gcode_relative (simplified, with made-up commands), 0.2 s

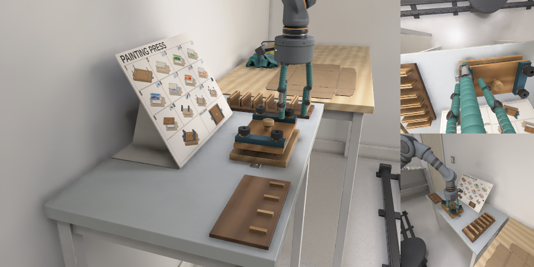R 522 -291 78, 0 0 -100, -60 80 0, 60. Base. Camera 386 721 416, 34 -86 -37, -93 -36 -2

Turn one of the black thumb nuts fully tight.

G91 G1 X0.1 Y0.2 Z4.9
